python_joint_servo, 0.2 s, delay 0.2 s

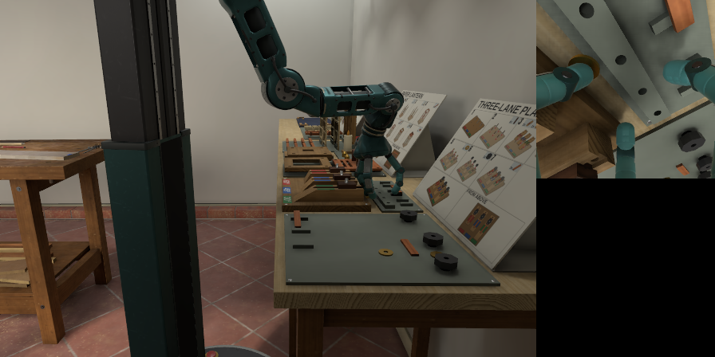R joints -23 17 75 24 -99 74, 436 160 22, 17 -19 -97, 63 -74 26, 68, tips 0 -39 150, 38 22 151, -38 22 151. Torso joints 841. Base. Camera 356 -823 321, -21 94 -26, 98 21 -1
arm.servo_j([-0.400, 0.289, 1.303, 0.423, -1.719, 1.300])
arm.gripper.move(0.068)
arm.move_thumb(0.000, -0.039, 0.150)
arm.move_index(0.038, 0.022, 0.151)
arm.move_middle(-0.038, 0.022, 0.151)
torso.move(0.841)
base.move(0.000, 0.000, 0.000)

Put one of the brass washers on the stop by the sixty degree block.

arm.servo_j([-0.483, 0.320, 1.251, 0.428, -1.664, 1.368])
arm.gripper.move(0.073)
arm.move_thumb(0.000, -0.047, 0.152)
base.move(0.000, 0.000, 0.001)
